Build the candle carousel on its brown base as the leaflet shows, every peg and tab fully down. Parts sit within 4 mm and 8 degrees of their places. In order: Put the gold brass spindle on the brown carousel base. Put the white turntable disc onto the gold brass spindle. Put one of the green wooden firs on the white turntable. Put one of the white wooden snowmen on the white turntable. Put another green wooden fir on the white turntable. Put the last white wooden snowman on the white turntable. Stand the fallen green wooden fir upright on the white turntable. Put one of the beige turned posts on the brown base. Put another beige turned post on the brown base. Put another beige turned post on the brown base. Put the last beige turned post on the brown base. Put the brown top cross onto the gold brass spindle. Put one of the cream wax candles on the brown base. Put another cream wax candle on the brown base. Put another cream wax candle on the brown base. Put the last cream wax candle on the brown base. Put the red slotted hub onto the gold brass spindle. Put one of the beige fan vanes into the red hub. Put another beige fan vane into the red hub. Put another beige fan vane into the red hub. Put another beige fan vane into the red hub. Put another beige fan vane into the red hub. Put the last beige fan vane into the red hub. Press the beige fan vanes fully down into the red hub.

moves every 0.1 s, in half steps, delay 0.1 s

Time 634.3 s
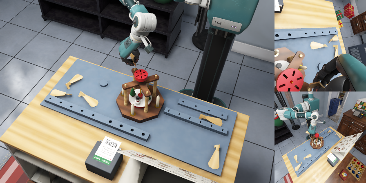C551 R500722475529592525409535478000t515540624i523555625m505553625r490543555l478542551e489671549

R433566548498472494500
R437568547498472494500t500518493
R436570545498472494500
R436570545498474494500
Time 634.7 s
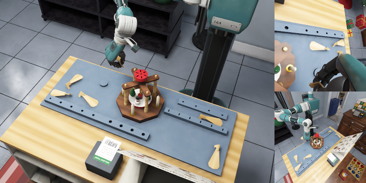C551 R485736485528592528417538460000t515540624i523555625m505553625r490543555l478542551e488679565

R436572545498474494500
R439572546496472493500
R439572546496472493500
R439570546496472495500
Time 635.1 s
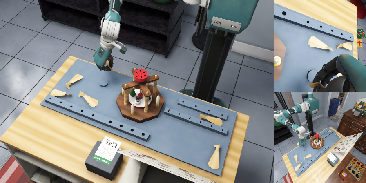C551 R471751495527591532428541444000t514540624i523554625m505553625r490543555l478542551e490684574

R440570544496472495500
R442568543498474494500
R451558535498478494500
R464548526497484497500
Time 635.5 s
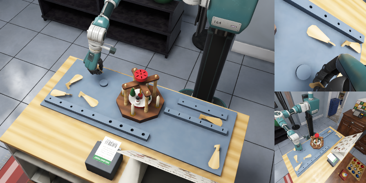C551 R458766504525590535442543430000t514540624i523554625m505553625r490543555l478542551e490686576

R482536516497490500500
R495528507
R503524503
R503522500e494498484
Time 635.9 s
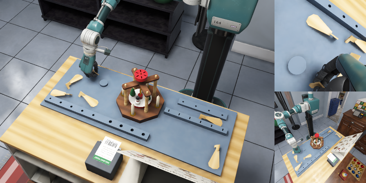C551 R452775508523591535449542425000t514540624i523554625m505553625r490543555l478542551e490688574

R503514500
hold
hold
hold
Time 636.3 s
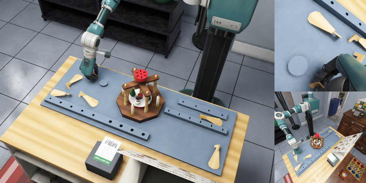C551 R452778508523591535449542425000t514540624i523554625m505553625r490543555l478542551e490687573

Rt500514495i499493497m500493497
Rt500505498i500497499m500498499
Rt500499500i500501500m500501500
Rt500499500i500501500
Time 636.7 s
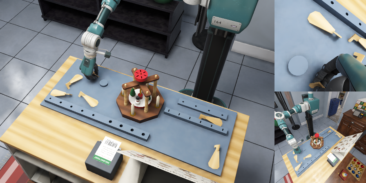C551 R452778508523591535449542425000t514540624i523555625m505554625r490543555l478542551e490687573

Rt500499500i499502500m500502500
Rt500498500i500503500m500502500
Rt500494500i500506500m500506500r500499501l500499501
Rr500499502l500500503
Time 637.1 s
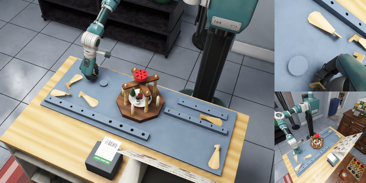C551 R452778508523591535449542425004t514538624i523557625m505556625r490543555l478542551e490687573

Rt501495500m501505500r500498506l500499504
Rm501502500r500499504l501497504
R501496502r500498507l501498505
R493480498r500499505l500500503
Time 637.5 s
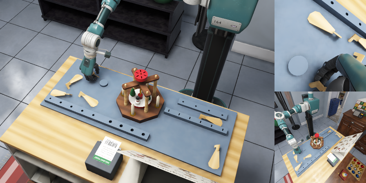C551 R452778508523591535449542425015t515532624i523562625m506562625r490541560l478540555e490687573

R482464497499504496500l500500503
R468458515500512484500r500500502
R459462536498520473500
R459466544496524469500l501500501
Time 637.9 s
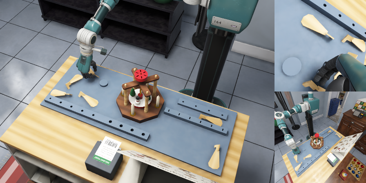C551 R448773508529590534448544427016t515531624i523562625m506562625r490540565l478539559e489687572

R465470542498522470500
R481480524498514483500
R497490508
hold
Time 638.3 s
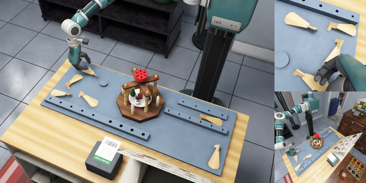C551 R441767515550583527447553434016t515531624i523562625m506562625r490540566l479539560e489687569

R504498502500500500500
hold
hold
R512508484500498500500
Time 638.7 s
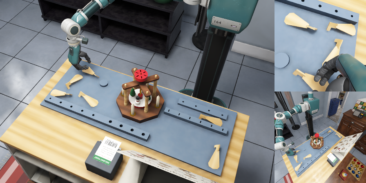C551 R441767516550583526447553434016t515531624i523562625m506562625r490540566l479539560e489687569

R523516466
R531522454502498499500
R530524455500498500500
R527524471500498500500
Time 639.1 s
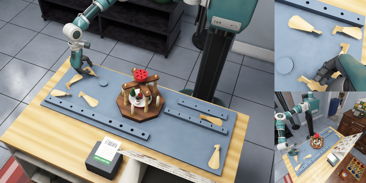C551 R444770510550582527448554434016t515531624i523562625m506562625r490540566l479539560e488688565

R523524490e498502489
R520522504
R517520507
R512512508
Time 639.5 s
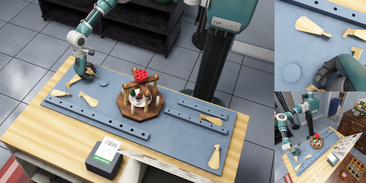C551 R449775506550582528449554433016t515531624i523562625m506562625r490540566l479539560e488689563

hold
hold
hold
Rt500505500i501495500m500495500
hold
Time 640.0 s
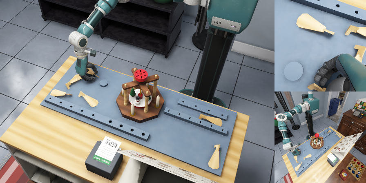C551 R450777507550582528449554433016t515531624i523562625m506562625r490540566l479539560e488689564

Ri500495500m500495500
Rt500504500i500495500m500495500
Rt500504500i500495500m500495500
Rt500504500i500494500m500495500
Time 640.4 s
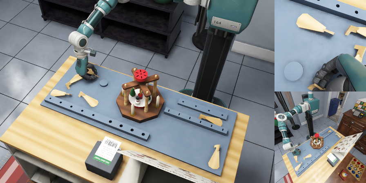C551 R450777507550582528449554433003t515537624i524555626m506555626r490540566l479539560e488689564

Rt500502499i499498499m500499499
Rt501508497i499497498m500497498r500500499l500500499
Rt501513495i498496497m500495497r500500497l500500497
Rt502514495i498494498m499494497l501500497
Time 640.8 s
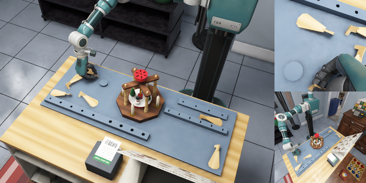C551 R450777507550582528449554433001t515538624i524554625m506554625r490540566l479539559e488689564

R504488502i498493498r500500497
R506468500r500500497l501501498
R517448493500506503500i499493497m500494497l500500498
R535440482501514507500r500500497l500500498
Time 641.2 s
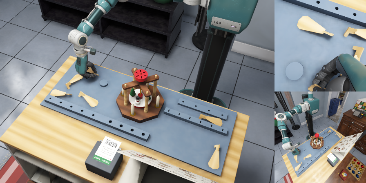C551 R450773506550582527448554433000t515539624i523554626m506553625r490540562l479540556e488688565

R552434471502518511500r500500497l500500498
R560428466502522511500
R565424462502524511500t501513496r500501497l500501498
R565422462502526511500
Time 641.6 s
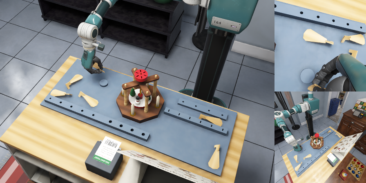C551 R461759500547585521436550442000t515539624i524553625m506553625r490540559l479540553e490685574

R566422460502526511500
R566422460502526511500t501513495r499501499l500501499
R568422459504524510500
R568424459504524510500
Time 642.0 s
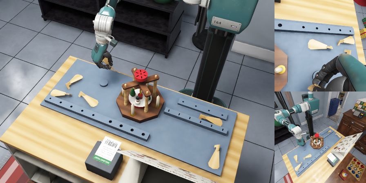C551 R474743491543589515422545456000t515539624i524553625m506554625r490541557l478541552e491684577

R569424461502524511500r500502499l500501499e495474470
R569424461501526510500
R572428458502526511500
R577436454504526510500
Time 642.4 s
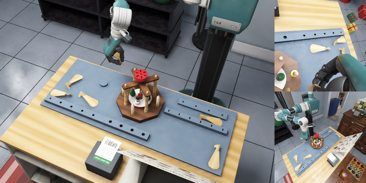C551 R488728483538592509413539471000t515539624i524553625m506554625r490543556l478542551e489679570

R580446451504524510500
R580460451505524509500e503458418
R565484462505518506500e506464431
R537516478503510503500
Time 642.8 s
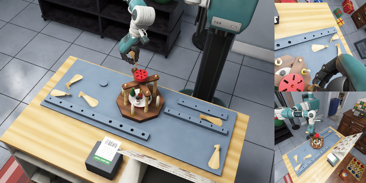C551 R504718472533594506406533489000t515539624i524553625m506554625r490543556l478542551e489671554

R514530495
R504518502
R504502502500500500500
hold
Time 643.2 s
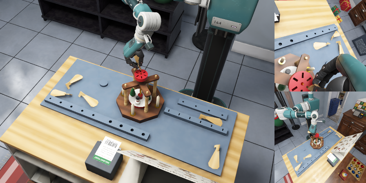C551 R506722471533594506406533492000t515539624i524553625m506554625r490543556l478542551e489669549

hold
hold
R501500502t502515494i498493497m499492496
R502502499497500500500t502519492i498491496m499491495
R502506496m499490495
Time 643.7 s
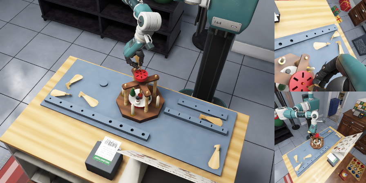C551 R507722471532594506406533492000t515539624i524553625m506554625r490543556l478542551e489669549

R502506499i498490496
R501504502
R503504503
R503504503
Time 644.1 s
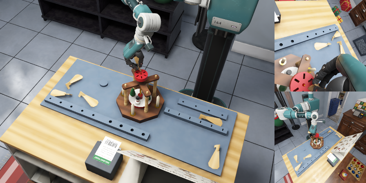C551 R506723470533594505406533491000t515540624i524553625m506553625r490543556l478542551e489670549

R503504503
R503502503
R503502503500498500500
R503498500500500500500
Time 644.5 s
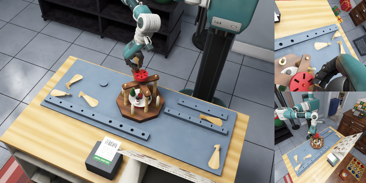C551 R506724471533594505406533491000t515540624i524553625m506553625r490543556l478542551e489670549

hold
hold
hold
hold
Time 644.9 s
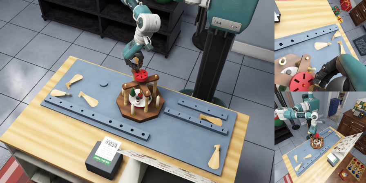C551 R506724470533594505406533491000t515540624i524553625m506553625r490543556l478542551e489670549

hold
R501498502498498501500
R498498501
R497500500500498503500
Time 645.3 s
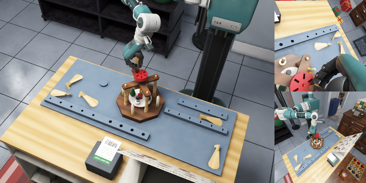C551 R506724471532595505406533490000t515540624i524553625m506553625r490543556l478542551e489670549

R497500500500498506500
R503500500499498511500
R507498502497498521500
R513498502497496527500
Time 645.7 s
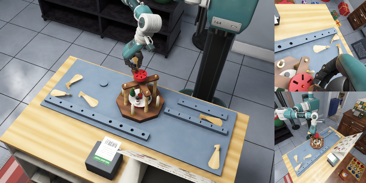C551 R505724470527596505404527489000t515540624i524553625m506554625r490543556l478542551e489670549

R514498501498498525500
R514500501498498525500
R513500499500498524500
R514502501500498521500
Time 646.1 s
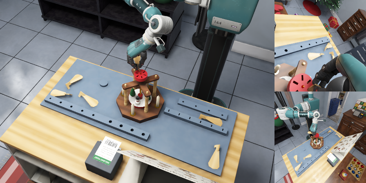C551 R507724471508600503401509486000t515540624i524553625m506554625r490543556l478542551e490669546

R514502501500500521500
R514502501500500521500
R513504499502500517500
R511508501502502511500
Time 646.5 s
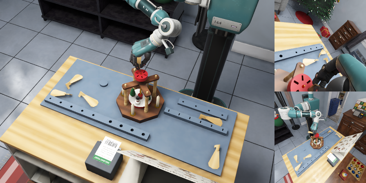C551 R508724471493600503401494486000t515540623i524553625m506554625r490543556l478542551e491667540

R510512502501504504500
R500496500500500500500
hold
hold
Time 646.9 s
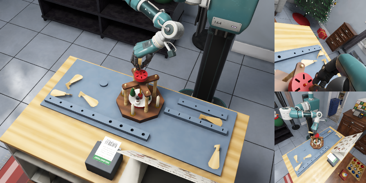C551 R508724470490599504401491487000t515540623i524553625m506554625r490543556l478542551e491667538

hold
hold
hold
R500494503500500494500
R497488503502498485500
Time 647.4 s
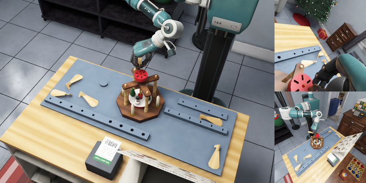C551 R508724470491599504401491487000t515540623i524553625m506554625r490543556l478542551e491667538

R493490501504498475500
R490498501504498468500
R490504501502496463500t502518493m500489494
R490504501502496466500
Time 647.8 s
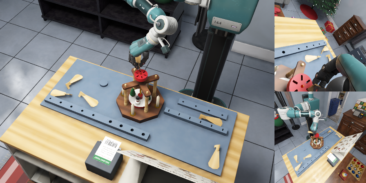C551 R507723470507600506401508485000t515540623i524553625m506554625r490543556l478542551e490668543

R496502501501498477500
hold
hold
hold
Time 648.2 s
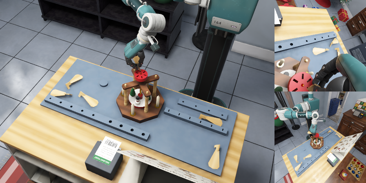C551 R506723470524597508404524484000t515540624i524553625m507553625r490543556l478542551e489670548

R501498502
R501500502498500501500
R501502502
R503504503
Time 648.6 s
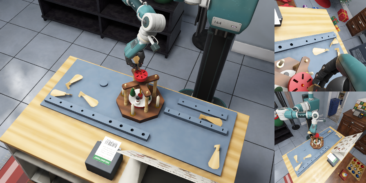C551 R506723470523597507404524484000t515540624i524553625m507553625r490543556l478542551e489670548

R503504503
hold
R503502503
R503504503
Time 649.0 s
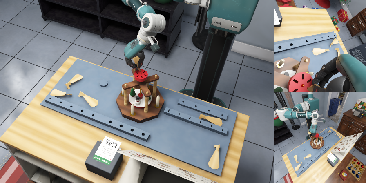C551 R506724471523597507404524484000t515540624i524553625m507553625r490543556l478542551e489671548

R503504503
R503498500
hold
hold
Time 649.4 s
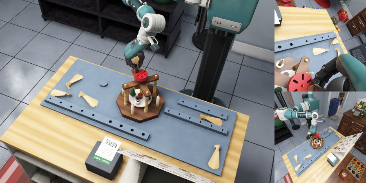C551 R506724471523597507404524484000t515540624i524553625m507554625r490543556l478542551e489671549

hold
hold
hold
R503498500499498498500
R499498498t503518492m498488493
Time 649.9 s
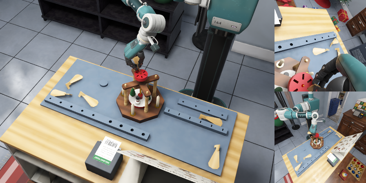C551 R506724471523597507404524484000t515540624i524553625m507553625r490543556l478542551e489671548

R496500498
R496500498498498504500
R503500500496498511500
R510498502494498521500
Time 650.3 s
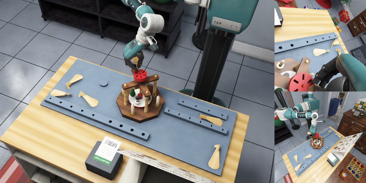C551 R505724470523597506404524482000t515539623i524553625m506553625r490543556l478542551e489671549

R513498502494498527500t503518493m500489494
R514498501497498527500
R513500502497498524500
R514500501499498523500
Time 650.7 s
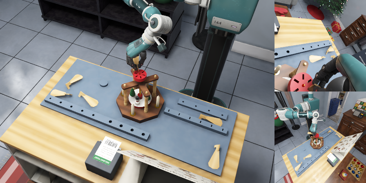C551 R506724470506600503402507480000t516539623i524553625m507553625r490543556l478542551e489671547

R513500502499498523500
R514500501499500523500
R514500501499500520500
R513502499501502513500
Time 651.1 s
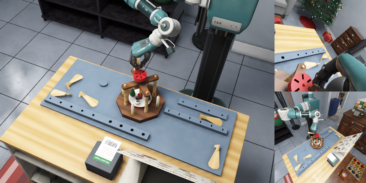C551 R507725471490600502403491479000t516539624i524553625m508553625r490543556l478542551e490670542

R510506502501506507500e505490482
R508508501500514500500e507478483
R507506502497516497500e508482485
R505508503497512497500
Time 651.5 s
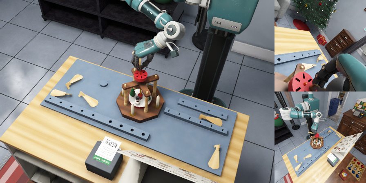C551 R509726471485599503402485484000t516539624i524553625m508553625r490543556l478542551e491667537

R504510505497506497500
R503510503496504498500
R503506503494502500500
R504504502497500500500
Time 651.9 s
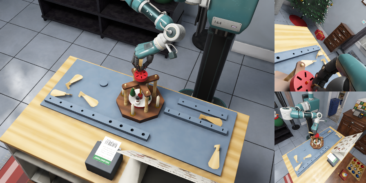C551 R509728471487599501401487490000t516539624i524553625m508553625r490543556l478542551e491667536

R503504500
hold
R503500500
hold
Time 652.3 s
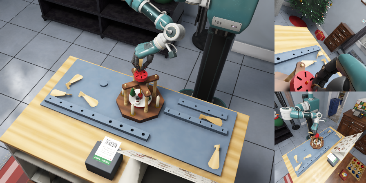C551 R509728471487599500401487491000t516539623i524553625m508553625r490543556l478542551e491667537

hold
Ri498492497m497489494
hold
hold
R503500500t502516494i498492497m500491495
